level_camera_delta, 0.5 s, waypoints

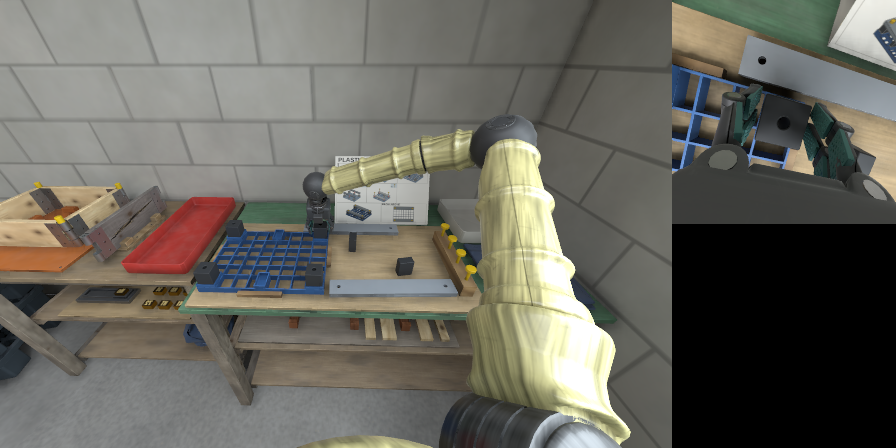R -61 549 773, 0 94 35, 100 1 -3, 65. Base. Head -31 35. Camera 628, 0 57 82, 100 0 0

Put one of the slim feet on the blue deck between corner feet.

R537440486500503500487 B500500500 E501500
